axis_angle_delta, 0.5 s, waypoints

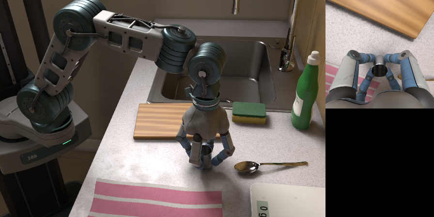R 568 309 929, 0 0 -100, 89 45 0, 39, tips 0 -29 156, 29 0 156, 0 29 156, -28 0 156. Camera 1053 -148 1549, -67 47 -58, 59 80 -4

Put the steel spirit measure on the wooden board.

position: 0.0 0.0 0.0; gripper: 1.8; thumb: 0.0 1.3 -0.5; index: -1.9 0.0 -0.8; middle: 0.0 -1.8 -0.7; ring: 1.9 0.0 -0.8
